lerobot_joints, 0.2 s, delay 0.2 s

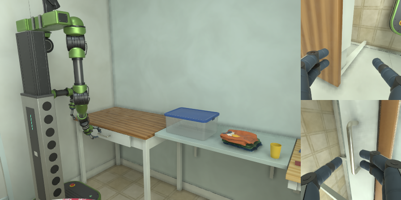R joints -56 -10 67 -18 -50 68, 358 -25 722, 83 -1 -56, 56 -1 83, 33, tips 0 -26 146, 12 25 147, -12 25 147. L joints -4 -22 112 -2 -106 5, 341 221 867, 41 7 -91, -91 1 -41, 84, tips 0 51 146, 12 -50 147, -12 -50 147. Torso joints 759. Base. Camera -821 -1552 1400, 77 60 -20, 61 -79 -2
{"right_j1.pos": -56.3, "right_j2.pos": -9.9, "right_j3.pos": 66.7, "right_j4.pos": -17.6, "right_j5.pos": -49.5, "right_j6.pos": 67.8, "right_grip.pos": 26, "right_thumb_x.pos": 0.0, "right_thumb_y.pos": -25.7, "right_thumb_z.pos": 145.8, "right_index_x.pos": 11.5, "right_index_y.pos": 24.7, "right_index_z.pos": 146.6, "right_middle_x.pos": -11.5, "right_middle_y.pos": 24.5, "right_middle_z.pos": 147.0, "left_j1.pos": -3.9, "left_j2.pos": -22.4, "left_j3.pos": 111.9, "left_j4.pos": -2.4, "left_j5.pos": -105.8, "left_j6.pos": 5.0, "left_grip.pos": 67, "left_thumb_x.pos": 0.0, "left_thumb_y.pos": 51.2, "left_thumb_z.pos": 145.9, "left_index_x.pos": 11.5, "left_index_y.pos": -50.3, "left_index_z.pos": 146.8, "left_middle_x.pos": -11.5, "left_middle_y.pos": -49.9, "left_middle_z.pos": 146.8, "t1.pos": 758.8, "forward.pos": 0.0, "left.pos": 0.0, "turn_left.pos": 0.0}

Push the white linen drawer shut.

{"right_j1.pos": -58.9, "right_j2.pos": -17.7, "right_j3.pos": 81.1, "right_j4.pos": -11.5, "right_j5.pos": -57.9, "right_j6.pos": 64.9, "right_grip.pos": 38, "right_thumb_x.pos": 0.0, "right_thumb_y.pos": -35.0, "right_thumb_z.pos": 145.9, "right_index_x.pos": 11.5, "right_index_y.pos": 33.8, "right_index_z.pos": 146.7, "right_middle_x.pos": -11.5, "right_middle_y.pos": 33.7, "right_middle_z.pos": 147.1, "left_j1.pos": -3.9, "left_j2.pos": -22.3, "left_j3.pos": 111.9, "left_j4.pos": -2.4, "left_j5.pos": -105.8, "left_j6.pos": 5.0, "left_grip.pos": 67, "left_thumb_x.pos": 0.0, "left_thumb_y.pos": 51.1, "left_thumb_z.pos": 146.0, "left_index_x.pos": 11.5, "left_index_y.pos": -50.8, "left_index_z.pos": 147.0, "left_middle_x.pos": -11.5, "left_middle_y.pos": -50.5, "left_middle_z.pos": 146.8, "t1.pos": 758.8, "forward.pos": 0.1, "left.pos": 0.0, "turn_left.pos": 0.0}
